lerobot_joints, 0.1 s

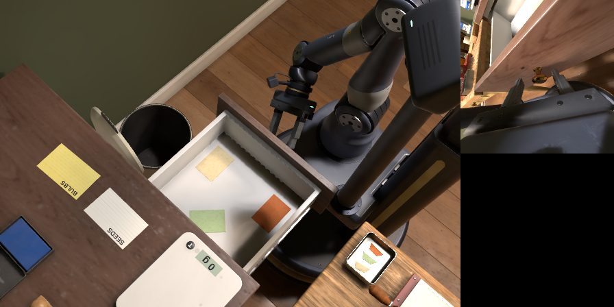R joints -7 9 139 -123 -69 -110, 162 188 714, -34 75 -57, 87 1 -50, 60. Torso joints 225. Camera -88 784 1897, 24 -36 -90, -73 -68 7
{"j1.pos": -6.8, "j2.pos": 9.1, "j3.pos": 139.2, "j4.pos": -123.3, "j5.pos": -69.0, "j6.pos": -109.9, "grip.pos": 55, "t1.pos": 225.0}

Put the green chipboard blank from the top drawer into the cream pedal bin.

{"j1.pos": -4.3, "j2.pos": 0.1, "j3.pos": 135.4, "j4.pos": -128.2, "j5.pos": -77.4, "j6.pos": -100.2, "grip.pos": 58, "t1.pos": 225.0}
